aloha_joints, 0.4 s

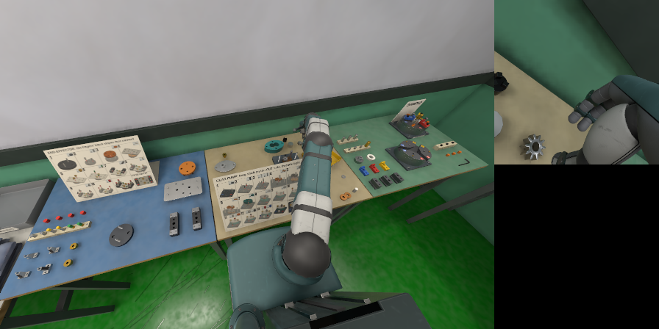R joints 29 77 41 23 -18, 751 -376 91, -5 -19 -98, 97 -25 0, 41, tips 15 19 125, 21 75 126, 4 75 125. Torso joints 726. Base. Camera 13 158 850, 59 -12 -80, -20 -98 0
[0.503, 1.339, 0.721, 0.407, -0.321, 0.42, 0.015, 0.019, 0.125, 0.021, 0.075, 0.126, 0.004, 0.075, 0.125, 0.726, 0.000, 0.000, 0.000]

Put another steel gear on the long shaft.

[0.504, 1.325, 0.731, 0.411, -0.321, 0.42, 0.015, 0.019, 0.125, 0.021, 0.075, 0.126, 0.004, 0.075, 0.125, 0.694, 0.000, 0.000, 0.000]
